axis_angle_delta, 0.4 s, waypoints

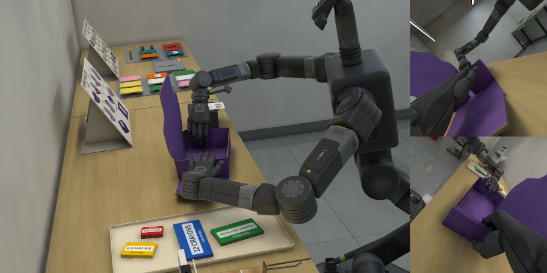R 552 -130 832, 1 9 -100, -3 100 9, 12, tips 16 35 123, 21 62 125, 4 63 125, -12 62 122, -28 63 109. L 509 152 801, 4 -57 -82, 3 82 -57, 30, tips 56 -104 74, 27 -144 96, 4 -153 102, -18 -145 97, -40 -123 84. Base. Camera 258 1755 1643, 14 -91 -38, -99 -12 -8

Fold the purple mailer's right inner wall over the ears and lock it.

right position: 0.0 0.1 -0.2; rotation: -0.90 0.00 0.44 1.6; gripper: 1.2; thumb: 0.0 0.0 0.0; index: 0.0 -0.2 -0.1; middle: 0.0 0.1 0.0; ring: 0.0 -0.1 0.0; little: 0.1 -0.1 0.0
left position: -0.3 0.1 -1.2; rotation: 0.70 0.38 0.61 3.4; gripper: 2.9; thumb: 0.0 0.0 0.0; index: 0.0 0.1 0.1; ring: 0.0 0.0 0.0; little: -0.1 0.3 0.4
